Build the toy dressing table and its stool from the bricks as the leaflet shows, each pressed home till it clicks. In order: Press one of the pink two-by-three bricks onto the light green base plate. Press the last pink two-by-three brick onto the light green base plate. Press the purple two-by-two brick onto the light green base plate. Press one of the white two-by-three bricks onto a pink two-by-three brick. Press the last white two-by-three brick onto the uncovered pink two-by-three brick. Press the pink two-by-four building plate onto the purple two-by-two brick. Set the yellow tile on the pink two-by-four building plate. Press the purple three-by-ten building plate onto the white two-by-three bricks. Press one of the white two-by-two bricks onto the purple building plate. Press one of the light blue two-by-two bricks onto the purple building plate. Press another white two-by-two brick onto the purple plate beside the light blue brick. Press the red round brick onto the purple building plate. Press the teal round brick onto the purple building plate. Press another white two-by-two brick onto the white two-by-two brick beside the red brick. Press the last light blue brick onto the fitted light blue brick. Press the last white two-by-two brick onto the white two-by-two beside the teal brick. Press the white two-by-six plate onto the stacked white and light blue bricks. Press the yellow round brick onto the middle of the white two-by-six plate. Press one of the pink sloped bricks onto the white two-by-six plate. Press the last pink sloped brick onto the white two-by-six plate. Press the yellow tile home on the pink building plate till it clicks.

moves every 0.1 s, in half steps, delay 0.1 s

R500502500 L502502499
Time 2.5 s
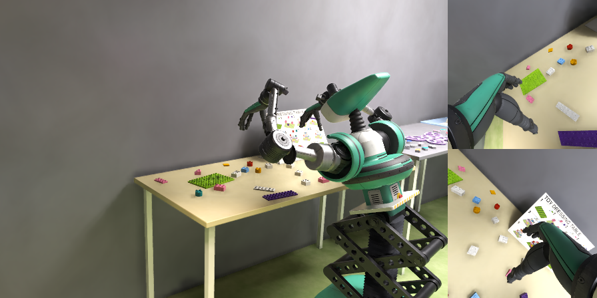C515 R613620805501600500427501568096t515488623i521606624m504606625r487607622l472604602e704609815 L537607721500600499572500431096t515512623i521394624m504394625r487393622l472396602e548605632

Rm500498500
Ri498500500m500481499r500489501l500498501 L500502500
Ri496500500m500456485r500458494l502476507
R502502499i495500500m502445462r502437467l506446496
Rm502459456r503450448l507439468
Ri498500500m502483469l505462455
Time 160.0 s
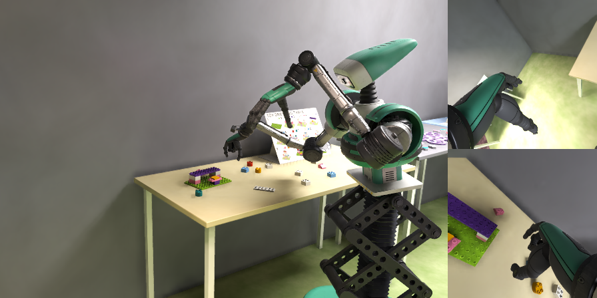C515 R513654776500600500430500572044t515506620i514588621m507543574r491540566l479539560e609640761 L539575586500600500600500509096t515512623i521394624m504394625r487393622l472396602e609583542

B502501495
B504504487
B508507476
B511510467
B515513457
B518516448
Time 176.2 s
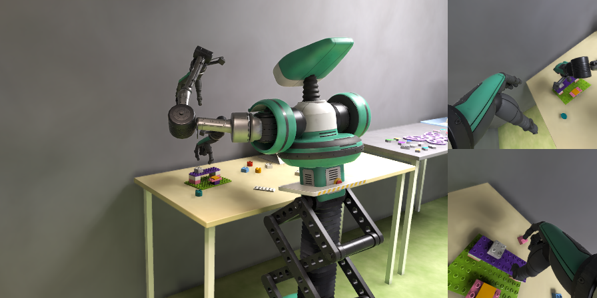C515 R479655763500600501428500570044t514506620i515586620m507543572r490540563l478539556e582604743 L469575707500600500557500418096t515512623i521394624m504394625r487393622l472396602e465583624

R571510590500486500500t501500500r500500501l500500502
R582510581500486500500r500500501
R592510570500488500500
R601514558500488500500l501500501
R605514546498488501500e604498532
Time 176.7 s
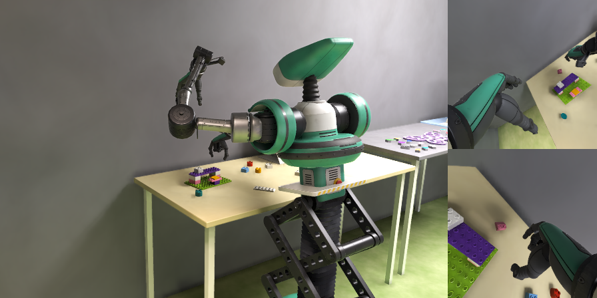C515 R498657785500600501421500561044t515506621i515587621m507543574r490540566l478539559e601605755 L469575707500600499557500418096t515512623i521394624m504394625r487393622l472396602e465583624

R609516537497486499500
R608518530499486498500
R593528525499488498500
R574534521500490500500
R543538513
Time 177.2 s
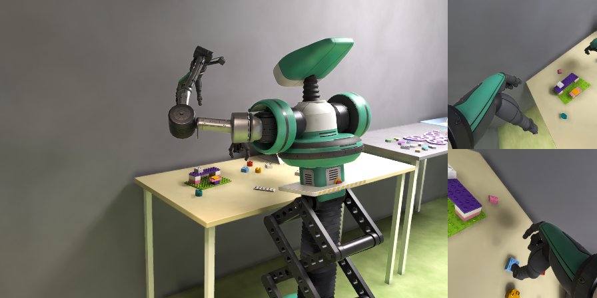C515 R522660794500600501415500552044t515506620i515587621m507543574r490540566l479539559e626607760 L469575707500600499557500418096t515512623i521394624m504394625r487393622l472396602e465583624

R519536505
R503526501
R500516500
hold
hold
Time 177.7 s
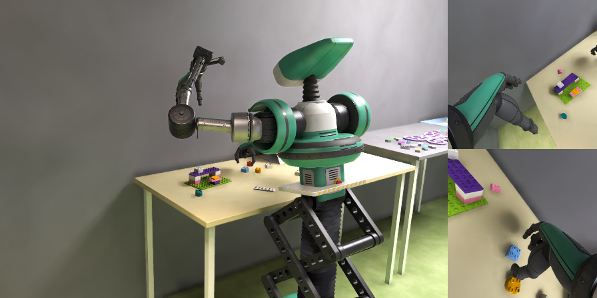C515 R529668796500600500413500549044t515506620i515587621m507543574r490540566l479539559e631609759 L469575707500600499557500418096t515512623i521394624m504394625r487393622l472396602e465583625

hold
R499518498500498500500t500504494i500496492
R500536496t500505491
R500548493t500505492i500496492e496506498
R500544496t500505493i500496493
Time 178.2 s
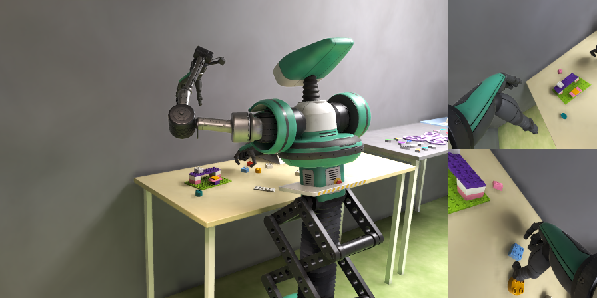C515 R529672796500600500412500548037t515511614i515583614m507543574r490540566l479539559e630610759 L469575707500600499557500418096t515512623i521394624m504394625r487393622l472396602e465583625

R499534498t501505494i501495494
R501526497t501504495i501495496
R500516500t501504498i501496499
R500510500t500505499i500495500
Rt500505500i500495500
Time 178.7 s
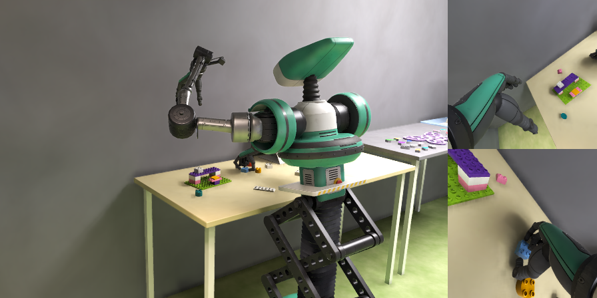C515 R529679795500600500413500548027t516518607i516575607m507543574r490540566l479539559e629612758 L469575707500600499557500418096t515512623i521394624m504394625r487393622l472396602e465583624

Ri500495500
Rt501502500i501495500
Rt501502500i501495500
Ri501495500
R500500500t500503500i499500500
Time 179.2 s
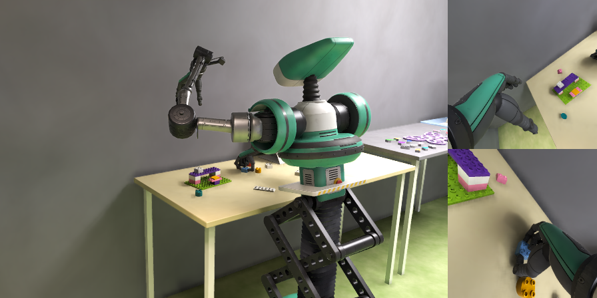C515 R529679795500600500413500548018t517523607i517568608m507543574r490540566l479539559e629613758 L469575707500600499557500418096t515512623i521394624m504394625r487393622l472396602e465583624

R500492500t500501499i500498499
R499478498t500506498i501494497m500500498r500500498l500500498
R491460494500504500500t501510497i502488495m500500497r500500497
R479448485500508500500t501511496m500500497l501500497
R456446466500510500500t501513496i502487495m500500497r500500497
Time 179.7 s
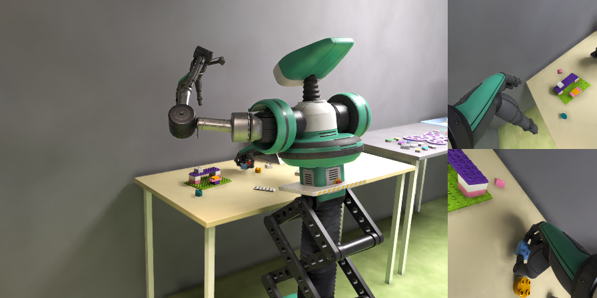C515 R528673794500600500413500550016t517524606i517567607m507543572r490540564l479539558e630611758 L469575707500600499557500418096t515512623i521394624m504394625r487393622l472396602e465583624

R435452448499510498500m500500497r500500497l501500498
R420462439499512498500m500500497r500500497l500500498e437484501
R415470434500512500500m500500497r500500497l500500498e428486497
R414480433500512500500e422490491
R414482433500512500500m500500497r500501497l500501498e417492483
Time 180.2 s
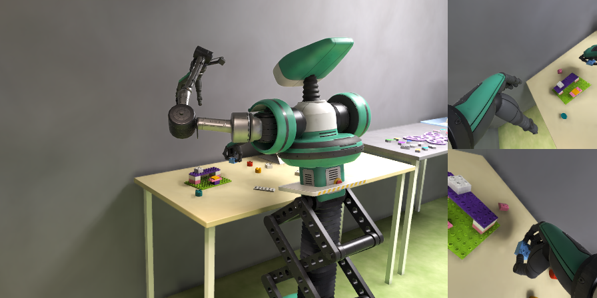C515 R511662781500600500419500558015t517525607i517567608m507543567r490540560l479539554e618609758 L469575707500600499557500418096t515512623i521394624m504394625r487393622l472396602e465583624

R415484434500514500500e414490478
R414484433500514500500
R416488432500512500500m500501498r499501499l500501499
R415488434500512500500
R425496443500510500500
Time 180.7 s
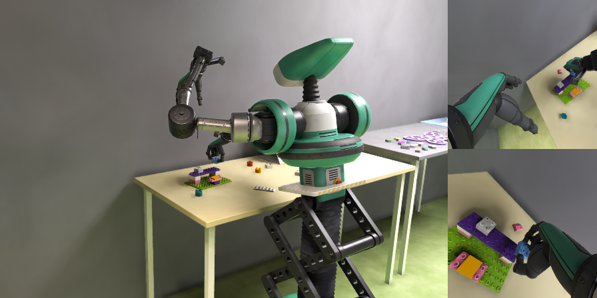C515 R490658764501600499426501567016t517525607i517567608m507544564r490541557l479541552e596608751 L469575707500600499557500418096t515512623i521394624m504394625r487393622l472396602e465583625

R439506450500510500500t500512495m500501499r500501499l500501499
R463518471
R484528486
R497524499
R500514500501500502500
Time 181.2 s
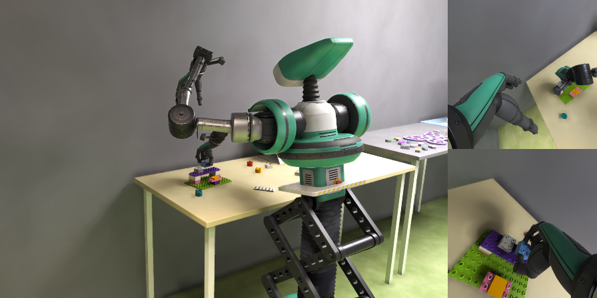C515 R479661755501600499430501571016t517525607i517567608m507545563r490542556l478542551e582608741 L469575707500600499557500418096t515512623i521394624m504394625r487393622l472396602e465583625

hold
hold
hold
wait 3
R496508498503502498500
R493512497505504497500
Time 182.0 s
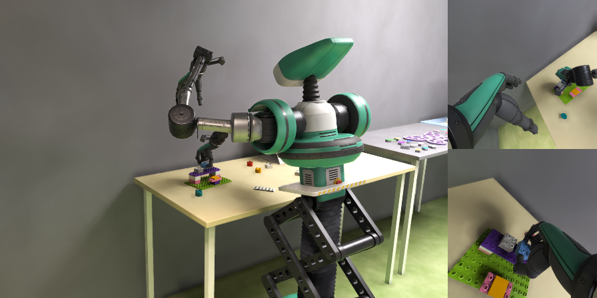C515 R479662755500600500430501571016t517525607i517567608m507545563r490542556l478542551e582609741 L469575707500600499557500418096t515512623i521394624m504394625r487393622l472396602e465583625

R492512495505504497500
R493512497
R496512498
R496512498e495490499
R497508499
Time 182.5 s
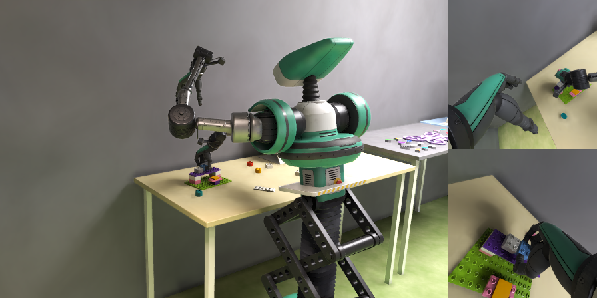C515 R478664755502600503431500573016t517525607i517567608m507545563r490542556l478542551e579609738 L469575707500600499557500418096t515512623i521394624m504394625r487393622l472396602e465583625

R497506502
R500506500
R502506499
R502506496
R502506496
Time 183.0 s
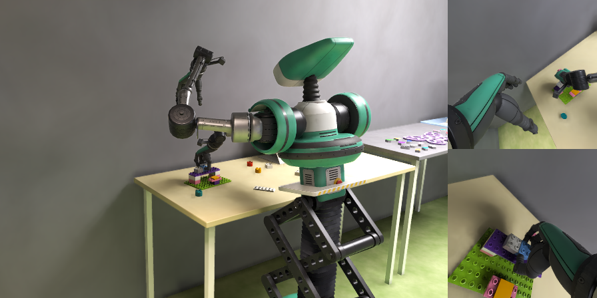C515 R477665754502600503431499573016t517525607i517567608m507545563r490542556l478542551e579608738 L469575707500600499557500418096t515512623i521394624m504394625r487393622l472396602e465583624

hold
R501510502
R501516502
R501524502
R501532502
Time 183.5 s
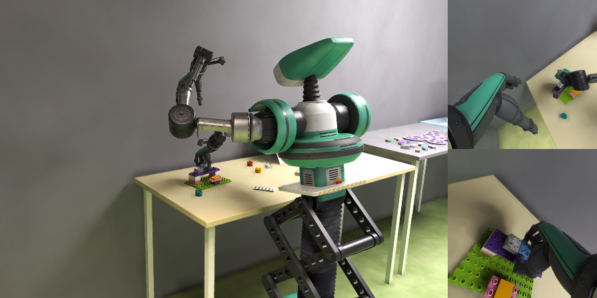C515 R477665754502600503431499573016t517525607i517567608m507545563r490542556l478542551e579609738 L469575707500600499557500418096t515512623i521394624m504394625r487393622l472396602e465583624

R501534502
R501534502
R501530502
R499518503
R499508503
